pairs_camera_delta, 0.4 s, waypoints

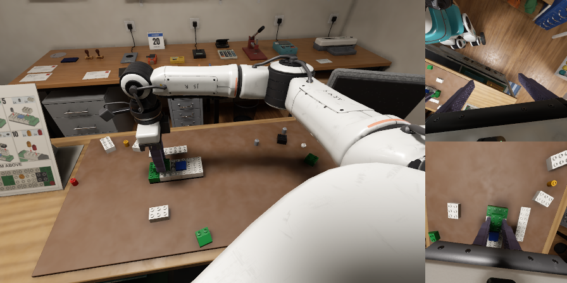R -151 63 590, 0 73 69, -15 -68 72, 30. L -454 171 -41, 0 73 68, -73 46 -50, 128. Base. Head -43 43. Camera 1371, 0 -73 -68

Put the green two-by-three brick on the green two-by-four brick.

R: position x=+2 y=+3 z=+3 rotation rx=+0.0 ry=+0.0 rz=+0.1 grip=-30
